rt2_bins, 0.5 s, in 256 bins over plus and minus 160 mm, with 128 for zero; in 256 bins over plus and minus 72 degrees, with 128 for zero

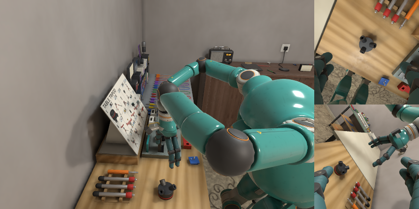R 449 -65 252, -13 98 -17, 48 22 85, 120, tips 0 -70 146, 12 68 147, -12 68 147. L 461 147 229, 0 1 -100, 48 -88 -1, 120, tips 0 69 146, 12 -68 147, -12 -68 147. Base. Camera 453 751 747, 6 -88 -47, -100 -8 1

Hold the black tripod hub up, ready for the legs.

0 128 128 128 128 128 128 64 128 134 128 128 123 128 128 123 128 126 122 62 128 128 129 47 128 127 128 128 131 128 128 131 128 128 128 128
